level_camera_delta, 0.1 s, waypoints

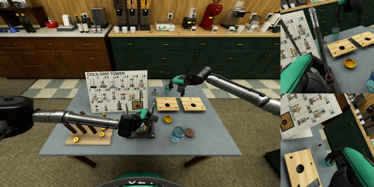R 230 445 456, 21 97 12, -56 1 83, 70, tips 15 4 125, 24 89 126, 6 89 125, -10 40 66, -22 39 60. L 56 507 274, 46 89 -1, -3 1 -100, 14, tips 16 -31 125, 24 -60 126, 6 -60 125, -10 -42 59, -21 -41 53. Base. Head 0 43. Camera 1389, 0 72 70, 100 0 0

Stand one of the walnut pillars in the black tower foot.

R500500500500500500501t500500500i500500500m500500500r500500500l501500499 L500511500500500500487t500498500i500501499m500501500r500501501l500501501 B500500500 E499499
